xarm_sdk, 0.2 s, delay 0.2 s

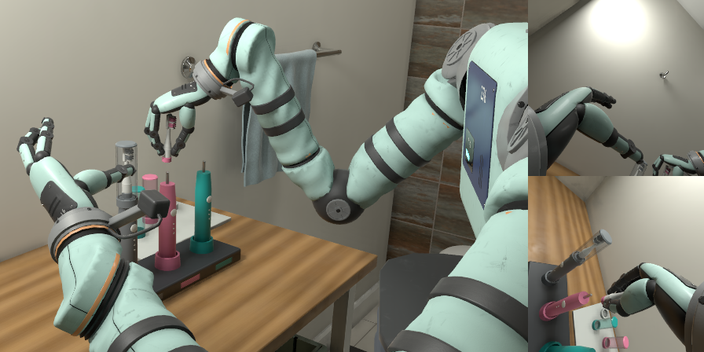R 515 -209 216, 16 -11 -98, 95 27 12, 7, tips 13 28 104, 18 48 105, 4 47 105. L 508 92 293, 4 -98 17, -89 -11 -44, 81, tips 13 10 103, 18 -89 104, 3 -89 105. Camera 212 715 482, 15 -94 -30, -98 -17 5
right.set_servo_cartesian([514.9, -209.0, 216.3, 172.9, 8.7, 104.7])
right.set_gripper_position(73)
right.move_thumb(13.5, 28.3, 104.4)
right.move_index(17.5, 48.2, 105.1)
right.move_middle(3.8, 47.4, 105.1)
left.set_servo_cartesian([508.1, 91.8, 292.5, -68.5, -62.1, 163.1])
left.set_gripper_position(850)
left.move_thumb(12.7, 10.2, 103.3)
left.move_index(17.8, -89.0, 104.3)
left.move_middle(3.4, -89.4, 105.3)

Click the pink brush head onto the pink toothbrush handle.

right.set_servo_cartesian([507.5, -190.8, 213.8, 172.9, 8.9, 97.8])
right.set_gripper_position(0)
right.move_thumb(13.8, 34.6, 102.5)
right.move_index(17.4, 44.3, 103.9)
right.move_middle(3.5, 45.1, 104.1)
left.set_servo_cartesian([508.1, 91.6, 292.5, -68.6, -62.1, 163.2])
